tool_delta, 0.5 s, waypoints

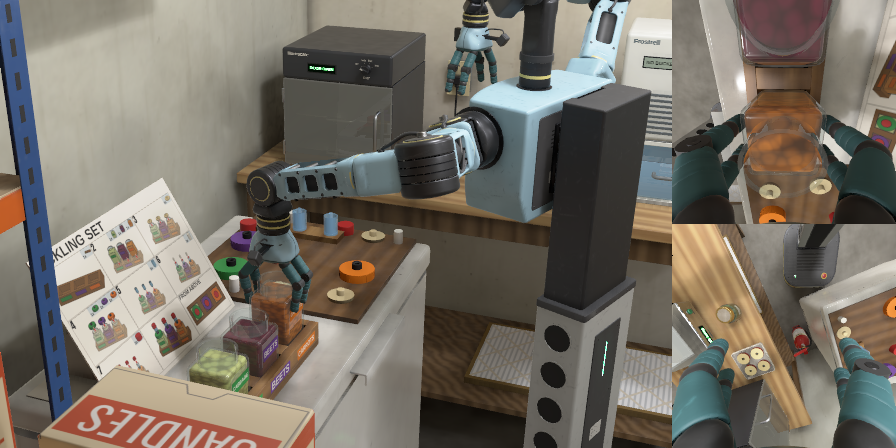R 320 547 2113, 0 100 0, -68 0 -73, 112, tips 19 -66 131, 19 66 131, -19 66 131, -19 -66 131. L -109 783 1485, 0 100 0, -93 0 37, 72, tips 19 43 130, 19 -45 131, -19 -45 131, -19 43 131. Base. Camera 905, 0 40 92, 100 0 0

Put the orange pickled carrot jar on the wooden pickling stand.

R500499500500500500500 L500499519500500500485t500467493i500550486m500549486r500452486 B500500500
